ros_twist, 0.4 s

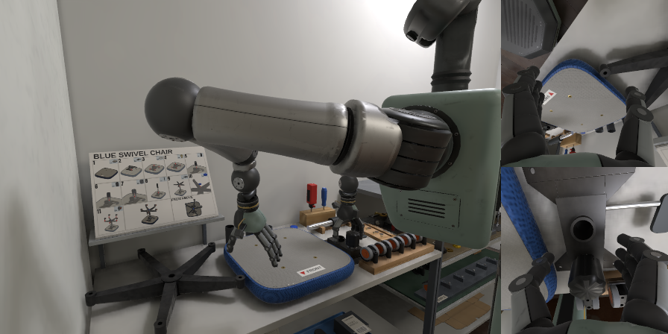R 419 -364 74, -1 0 -100, -35 -94 0, 97, tips 0 -58 145, 23 57 147, 0 57 147, -23 57 147. L 461 164 187, 6 -16 -98, 93 37 0, 126, tips 0 76 145, 23 -74 147, 0 -74 147, -23 -74 147. Base. Camera -57 690 568, 69 -70 -17, -71 -70 -2

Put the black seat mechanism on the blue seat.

right_twist: {linear: {x: 0.000, y: 0.002, z: -0.078}, angular: {x: 0.01, y: -0.02, z: -0.02}}
right_gripper: {position: 0.098}
right_thumb: {thumb_x: 0.000, thumb_y: 0.000, thumb_z: 0.000}
right_index: {index_x: 0.000, index_y: 0.000, index_z: 0.000}
right_middle: {middle_x: 0.000, middle_y: 0.000, middle_z: 0.000}
right_ring: {ring_x: 0.000, ring_y: 0.000, ring_z: 0.000}
left_twist: {linear: {x: 0.000, y: 0.000, z: 0.000}, angular: {x: 0.00, y: 0.00, z: 0.00}}
left_gripper: {position: 0.126}
left_thumb: {thumb_x: 0.000, thumb_y: 0.000, thumb_z: 0.000}
left_index: {index_x: 0.000, index_y: 0.000, index_z: 0.000}
left_middle: {middle_x: 0.000, middle_y: 0.000, middle_z: 0.000}
left_ring: {ring_x: 0.000, ring_y: 0.000, ring_z: 0.000}
cmd_vel: {linear: {x: 0.000, y: 0.000}, angular: {z: 0.000}}
